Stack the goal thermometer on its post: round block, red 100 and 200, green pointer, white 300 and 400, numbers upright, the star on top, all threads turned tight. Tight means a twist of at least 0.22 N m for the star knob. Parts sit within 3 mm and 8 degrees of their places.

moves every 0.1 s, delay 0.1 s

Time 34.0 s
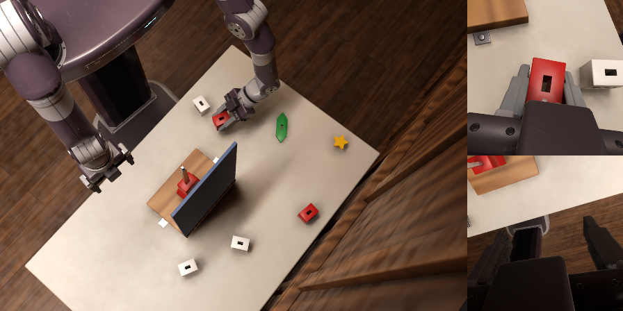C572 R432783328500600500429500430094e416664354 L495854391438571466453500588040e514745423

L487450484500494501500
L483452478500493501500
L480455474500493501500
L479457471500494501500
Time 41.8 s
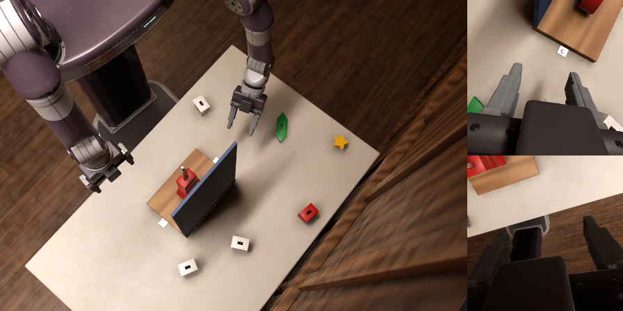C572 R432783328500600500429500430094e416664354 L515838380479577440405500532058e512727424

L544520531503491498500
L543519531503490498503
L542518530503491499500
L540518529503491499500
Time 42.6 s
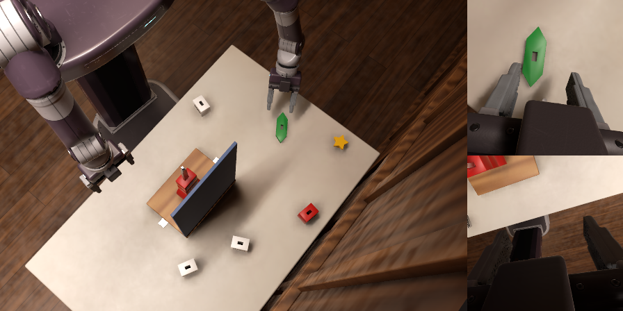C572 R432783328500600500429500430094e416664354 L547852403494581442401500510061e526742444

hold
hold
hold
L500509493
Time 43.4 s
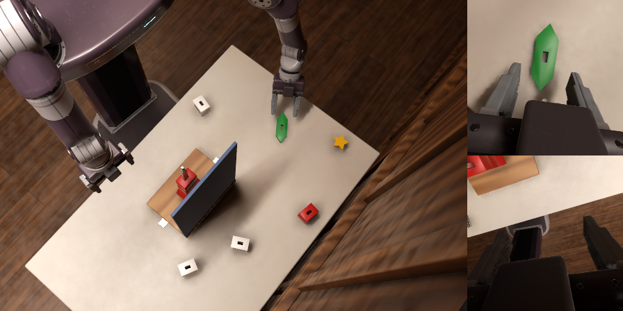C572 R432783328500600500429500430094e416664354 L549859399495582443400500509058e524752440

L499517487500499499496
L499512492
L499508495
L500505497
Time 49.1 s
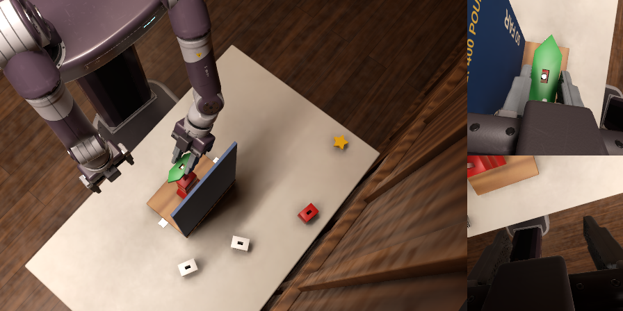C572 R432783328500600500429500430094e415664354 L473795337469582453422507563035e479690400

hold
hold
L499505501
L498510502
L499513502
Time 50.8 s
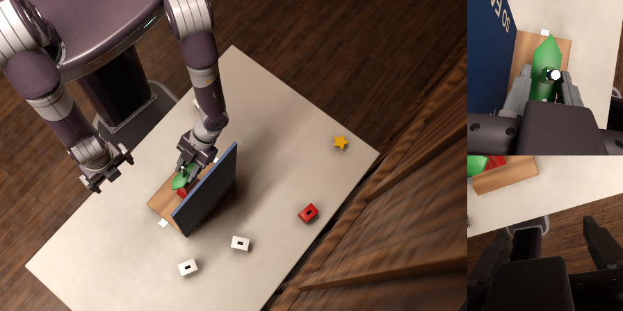C572 R432783328500600500429500430094e415664354 L473819337465583456422500563035e483711394

L499514501500500500517
hold
hold
L500500501
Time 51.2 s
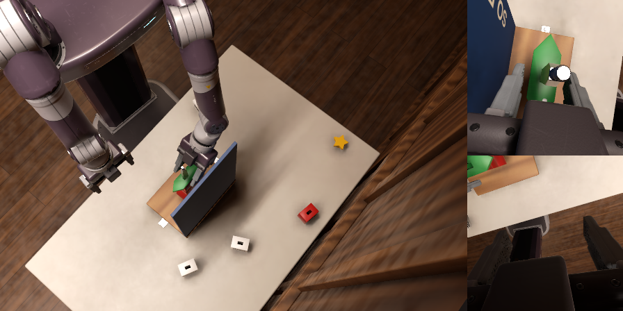C572 R432783328500600500429500430094e415664354 L473822337465583456422500563052e483714393

hold
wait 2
R488501502 L504491506
R476501503 L509480512
R463500505 L514468519499501501500
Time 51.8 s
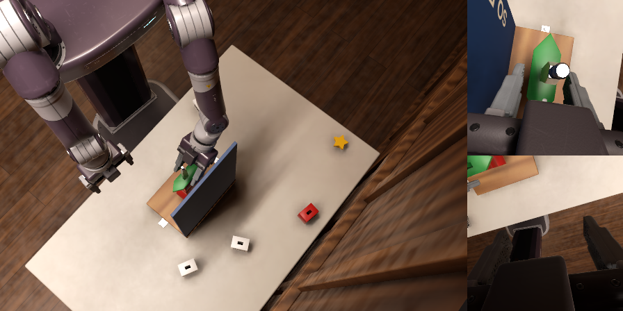C572 R429783328500600500429500430094e413664354 L474820339465583456422500562052e484710395

R457500506 L517463525499503502506
R462500505 L516473533498505502500
R471501504 L515489540498505502509e517487524
R481501502 L511510544498505503500
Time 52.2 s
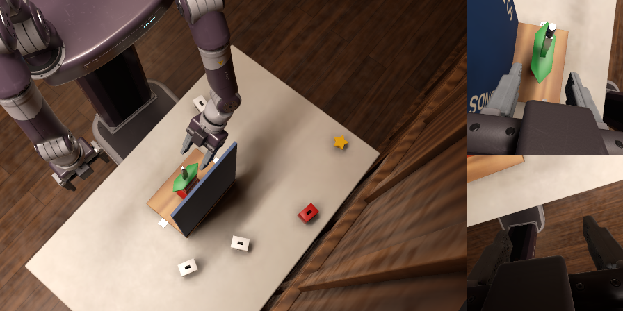C572 R414783330501600500429501430094e404662354 L481807350462581455425501566061e491699403

R487500502 L507525546498506503503
R494500501 L504532545498505503500
L504534544498505502503
L504535545498505502500
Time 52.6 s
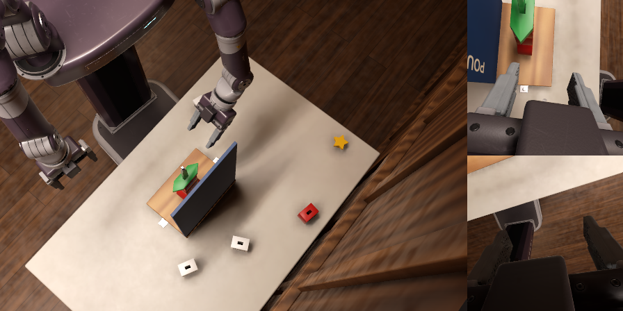C572 R409783330501600500429500430094e402662355 L484817369456578456429500571067e499709411

L504535545498504502504
L504535545499504502500
L504534544499504502503
L504534544499504502500
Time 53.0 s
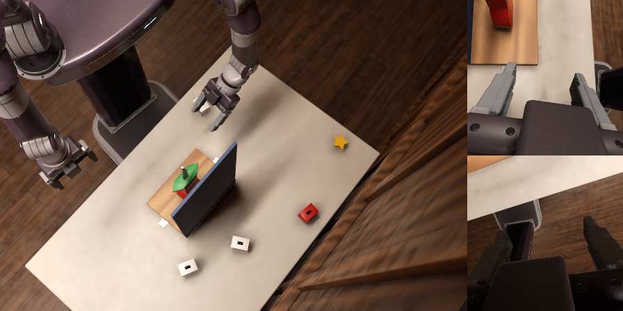C572 R409783330500600500429500430094e402662355 L486832387450575457435500576074e509723421

L504534543498504502503
L504534542498505502500
L504532540499504501500
L503527533500503501500
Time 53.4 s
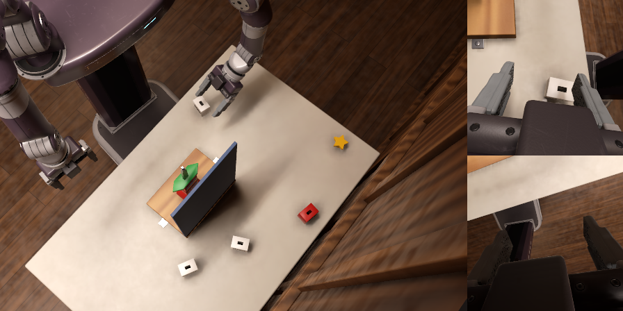C572 R409783330500600500429500430094e402662355 L487845405444571457440500580077e516738434

L503520525500503501500
R499501500 L503514516
L502509510
L500505505
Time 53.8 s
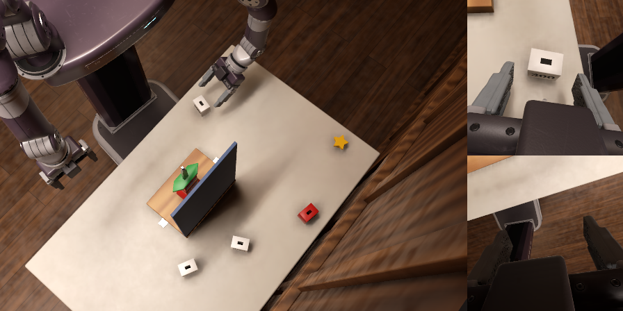C572 R409783330500600500429500430094e402662355 L488853415442570459442500581077e518745441

hold
L500501500
hold
hold
hold
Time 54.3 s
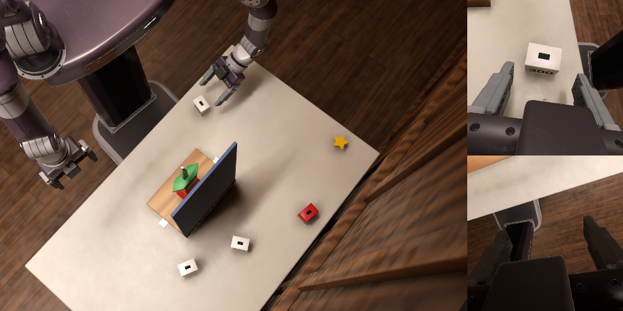C572 R409783330500600500429500430094e402662355 L488854415442571459442500581077e518745441

L494508495
L488515490
L483520487e483518488
Re501496493 L482521486500500500495e489510494
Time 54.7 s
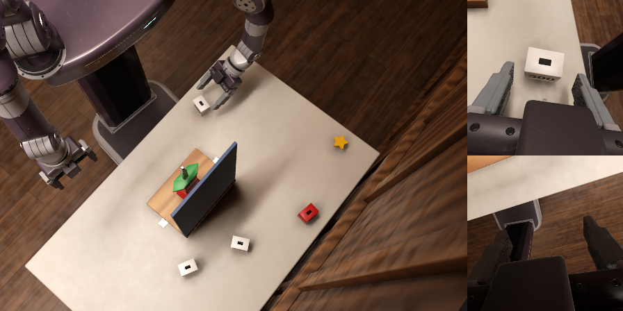C572 R409783330500600500429500430094e402662355 L484858412442571459442500582077e515750437

L484519488e486517488
L488516491500500499497e487514491
L492512495e490510496
L495507497
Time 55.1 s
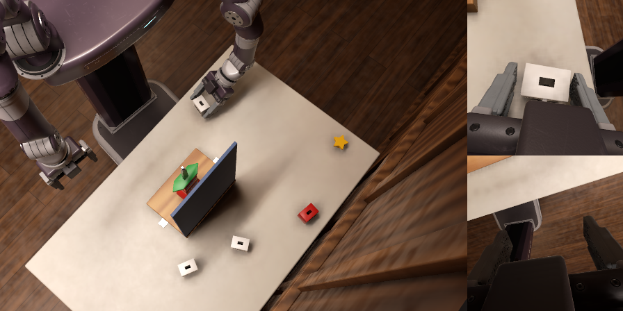C572 R409783330500600500429500430094e402661353 L479865407442571460443500582069e510756433

L497504499
hold
hold
L500501500500500500493
hold
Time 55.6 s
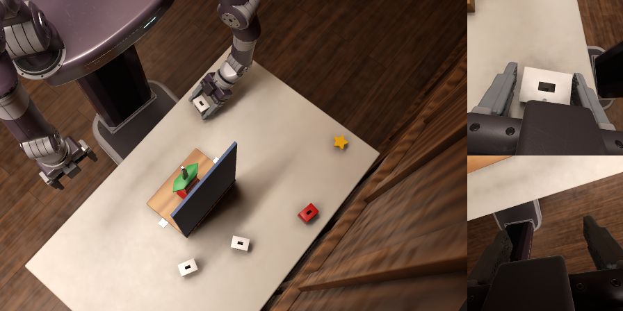C572 R409783330500600500429500430094e402661354 L478866407443571459442500582069e509757433

L500501500500500500493
hold
L500501501500500500493
hold
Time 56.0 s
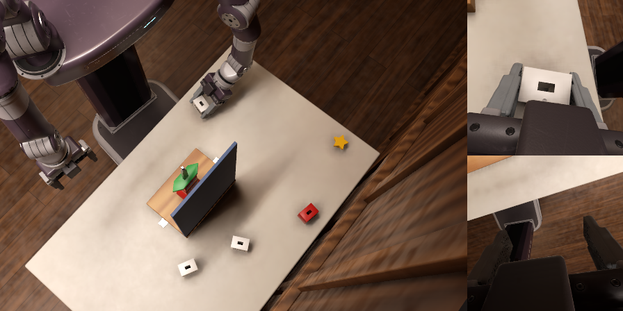C572 R409783330500600500429500430094e402661353 L478866407442571459442500582056e509757433

hold
hold
L500492500500498500493
L500482499500496500500
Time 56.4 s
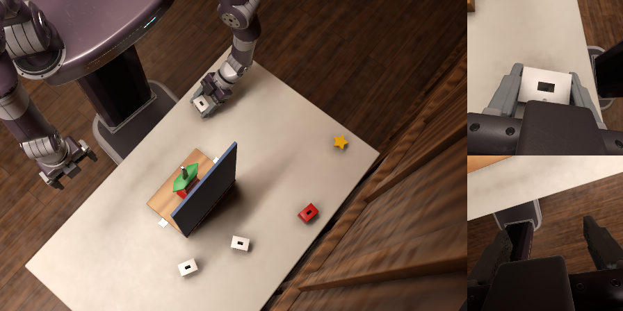C572 R409783330500600500429500430094e402661353 L478864407443571459441500581056e509756433

L500472497500491500500
L500468495499486501500
L501465491499483501500
L501463488500481501500
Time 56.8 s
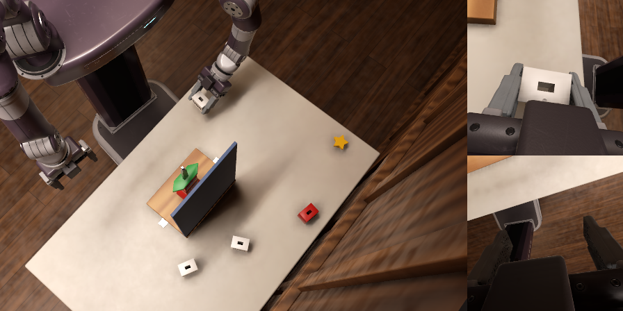C572 R409783330500600500429500430094e402661353 L479851405451571449428500569056e510742434

L500463484500481500500
L499465480499481500500
L499467476499481501500
Re500499502 L499469474499480501500e480469479
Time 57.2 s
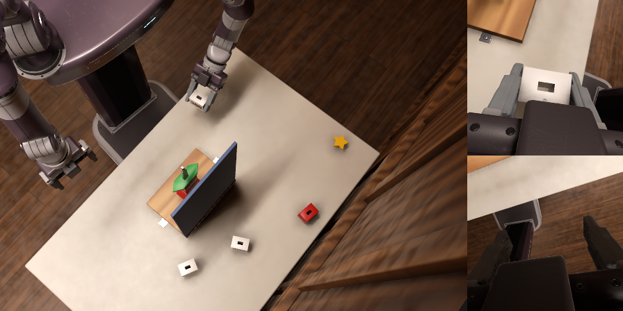C572 R409783330500600500429500430094e402661353 L479836397467571438412500547056e504728430

Re500500503 L499470472499480500500e479470473
L499470471500480500500
L499470470500481500500
L499470470499481500500
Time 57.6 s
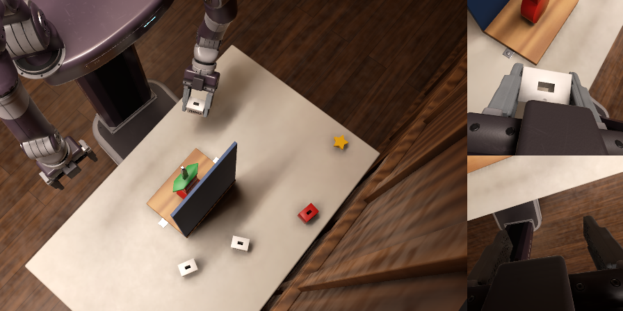C572 R409783330500600500429500430094e402661354 L479825386484571432403500523056e496718422

L499471471499481499500
L499471471500480499500
L499471471500480500500
L499471471499481500500
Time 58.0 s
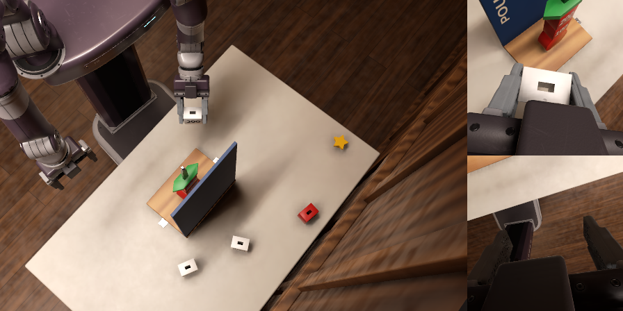C572 R409783330500600500429500430094e402661354 L478810372506571430400500491056e476701412

L500471471500481499500
L500472471500480499500
L499472471500480499500
L499473471500480499500
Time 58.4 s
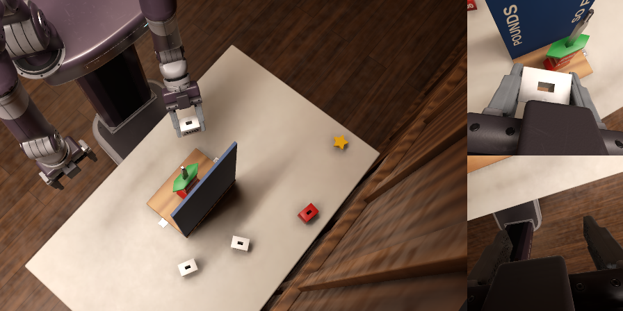C572 R409783330500600500429500430094e402661354 L478798360526571434407500464056e462690410

L499474471500481500500
L498477470499480500500
L498480468499480499500
L497484467500481499500
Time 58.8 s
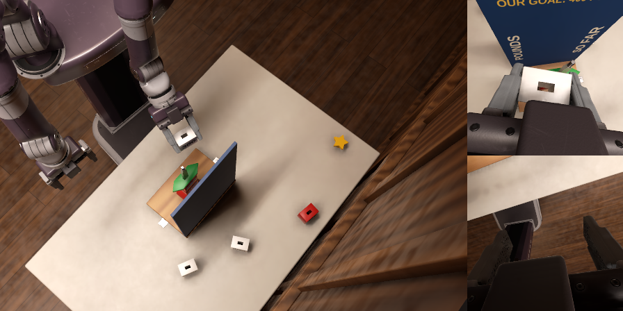C572 R409783330500600500429500430094e402661354 L477789349541571442418500442056e456685407

L497491469500482500500
L497498473500484500500
L498505481500489500500
L499510488499494500500
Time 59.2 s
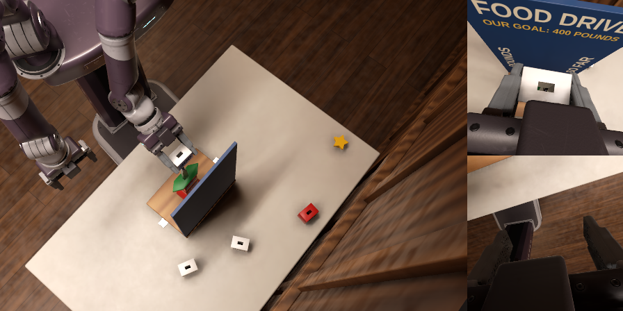C572 R409783330500600500429500430094e402661354 L476786336554571455435501424056e449687397

L500511495499497500500
L500510500
L500506501
hold
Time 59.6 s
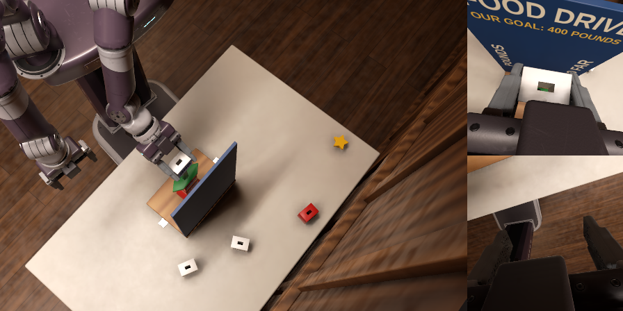C572 R409783330500600500429500430094e402661354 L475789334555571456437500422056e449691394

hold
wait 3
L501501502
hold
hold
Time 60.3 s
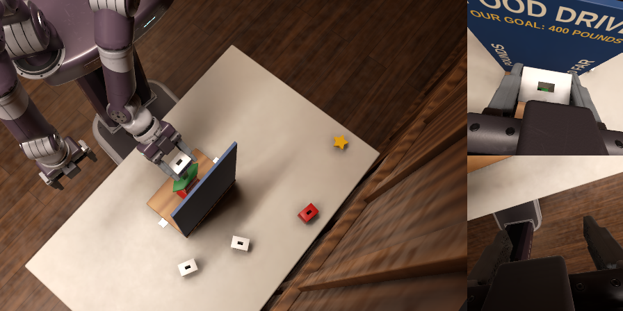C572 R409783330500600500429500430094e402661354 L476790334555571456437500422056e449691394

hold
L501504502498500500500
L501508503497500499500
L501509503
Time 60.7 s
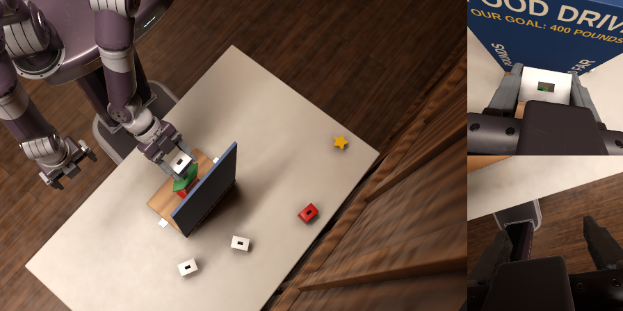C572 R409783330500600500429500430094e402661354 L476791335556569454437499422056e449692394

L500508502499499500500
L500507501
L500506501
L500504501
